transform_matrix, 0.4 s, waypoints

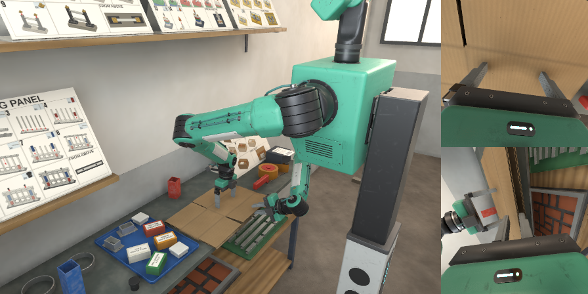R 357 -41 830, 89 4 -45, -45 -1 -89, 21. L 512 -19 826, 0 1 -100, 3 -100 -1, 110. Base. Camera -259 976 1619, 58 -72 -39, -78 -63 1
right matrix: 0.038 -0.449 0.892 0.357 -0.999 -0.014 0.035 -0.041 -0.003 -0.893 -0.450 0.830; gripper: 0.021
left matrix: 0.999 0.032 0.003 0.512 0.032 -0.999 0.005 -0.019 0.003 -0.005 -1.000 0.826; gripper: 0.110
base: 0.000 0.000 0.000

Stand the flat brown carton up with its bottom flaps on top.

right matrix: 0.038 -0.230 0.972 0.377 -0.999 -0.011 0.036 -0.048 0.002 -0.973 -0.230 0.832; gripper: 0.020
left matrix: 0.999 0.033 -0.003 0.509 0.033 -0.999 0.005 -0.018 -0.003 -0.006 -1.000 0.821
